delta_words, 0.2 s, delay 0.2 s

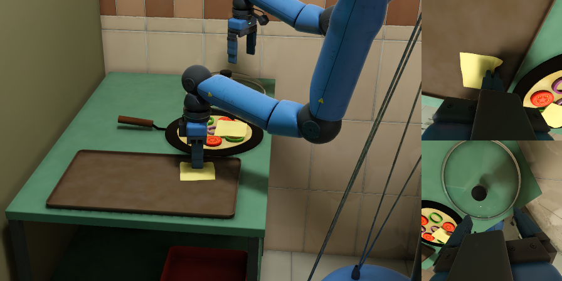R 100 647 1850, 0 100 0, 59 0 81, 94. L -33 768 1362, 0 100 -4, 2 4 100, 5. Base. Camera 786, 0 46 89, 100 0 0

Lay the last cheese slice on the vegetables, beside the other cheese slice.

R left 1 L down 2 close 3 B500500500
